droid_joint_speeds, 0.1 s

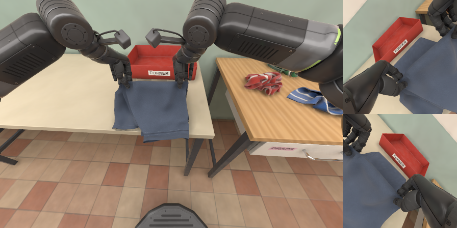R joints 124 24 -89 93 80 -80 58, 582 -30 149, -4 -1 -100, 98 21 -5, 3, tips 17 33 125, 20 52 126, 4 51 127, -13 47 122, -27 49 109. L joints 113 44 -74 100 76 -86 44, 581 171 147, -4 1 -100, -98 20 5, 0, tips 24 -38 124, 23 -56 127, 7 -46 125, -12 -47 122, -28 -49 109. Torso joints 131. Base. Head 0 34. Camera 207 1 398, 66 0 -75, 0 -100 0

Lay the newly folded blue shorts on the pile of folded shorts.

[-0.16, -0.12, -0.04, -0.39, -0.04, 0.12, -0.26, 1.00, 0.000, 0.000, 0.000, 0.000, 0.000, 0.000, 0.000, 0.000, 0.000, 0.000, 0.000, 0.000, 0.000, 0.000, 0.000, -0.12, -0.16, -0.04, -0.40, -0.04, 0.12, -0.23, 1.00, 0.000, 0.000, 0.000, 0.000, 0.000, 0.000, 0.000, 0.000, 0.000, 0.000, 0.000, 0.000, 0.000, 0.000, 0.000, 0.000, 0.000, 0.000, 0.00, 0.00, 0.00]
